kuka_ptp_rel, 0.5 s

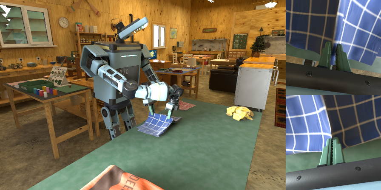R joints 66 -1 -70 56 64 -97 -129, 454 7 872, -22 -1 -97, -3 100 0, 2. L joints 39 10 -69 112 19 -107 75, 321 -3 872, 29 0 -96, 3 -100 0, 12. Torso joints 520. Base. Camera 989 -977 1374, -59 75 -29, 79 61 -2

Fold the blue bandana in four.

R: PTP_REL {A1 -0.11, A2 -0.11, A3 0.03, A4 -0.35, A5 -0.15, A6 0.17, A7 -0.23}
R: GRIP(2.0)
L: PTP_REL {A1 -0.16, A2 -0.05, A3 -0.03, A4 -0.34, A5 -0.21, A6 0.32, A7 -0.13}
L: GRIP(6.5)
